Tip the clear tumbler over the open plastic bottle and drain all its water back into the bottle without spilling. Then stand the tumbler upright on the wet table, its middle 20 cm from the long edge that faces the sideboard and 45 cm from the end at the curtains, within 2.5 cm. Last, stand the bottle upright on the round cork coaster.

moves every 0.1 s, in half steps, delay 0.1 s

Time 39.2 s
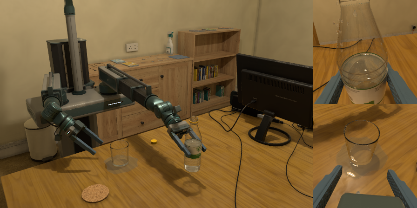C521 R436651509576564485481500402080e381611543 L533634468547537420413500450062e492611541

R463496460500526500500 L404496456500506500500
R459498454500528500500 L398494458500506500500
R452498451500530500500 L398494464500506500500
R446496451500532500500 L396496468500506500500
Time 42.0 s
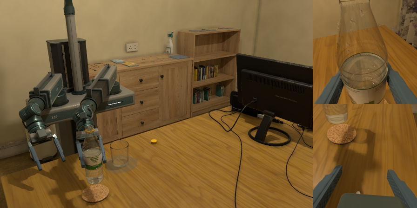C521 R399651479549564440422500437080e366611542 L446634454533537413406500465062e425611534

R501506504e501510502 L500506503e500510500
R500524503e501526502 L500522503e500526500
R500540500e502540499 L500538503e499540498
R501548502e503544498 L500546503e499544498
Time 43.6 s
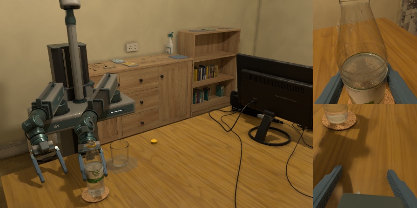C521 R399665479549564441422500437080e366625542 L446648454532537413406500465062e425625534

hold
L500496503
L496496508
L492496519
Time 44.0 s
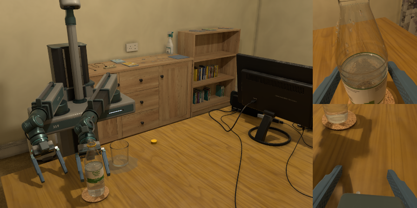C521 R399665479549564441422500437080e366625542 L446648455533537413406500465080e425625534

L489496534
L484496548
L478496563
L472498578
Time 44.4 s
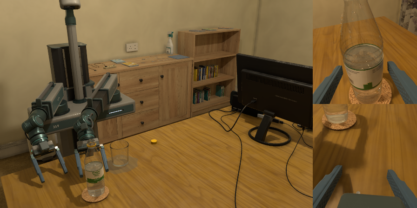C521 R399665479549564441422500437080e366625542 L442648464533537413406500465080e422625544

L469498583
L471496579
L476498567
L481498550
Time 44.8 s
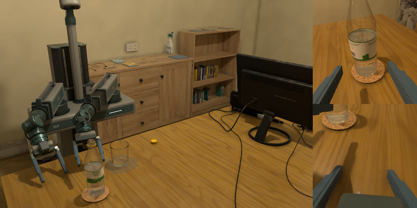C521 R399665479549564441422500437080e366625542 L436648481533537413406500465080e417625560

L489498531
L494498515
hold
hold
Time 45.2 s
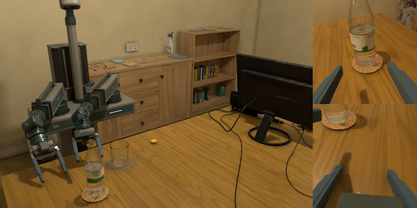C521 R399665479549564441422500437080e366625542 L434648485533537413406500465080e416625564

hold
hold
hold
hold
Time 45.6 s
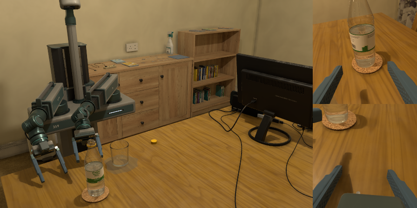C521 R399665479549564441422500437080e366625542 L434648485533537413406500465080e416625564

hold
hold
hold
hold
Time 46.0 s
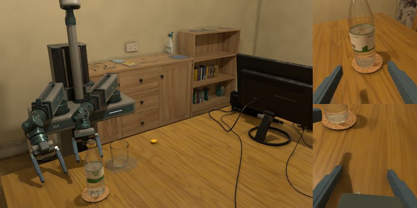C521 R399665479549564441422500437080e366625542 L434648485533537413406500465080e416625564

hold
hold
hold
hold
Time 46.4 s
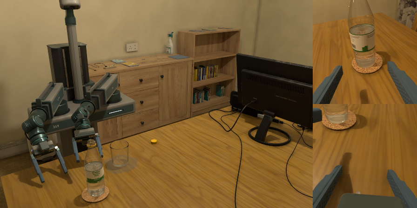C521 R399665479549564441422500437080e366625542 L434648485533537413406500465080e416625564

hold
hold
hold
hold
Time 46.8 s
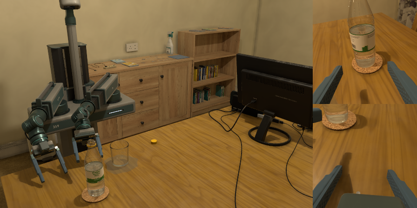C521 R399665479549564441422500437080e366625542 L434648485533537413406500465080e416625564

done
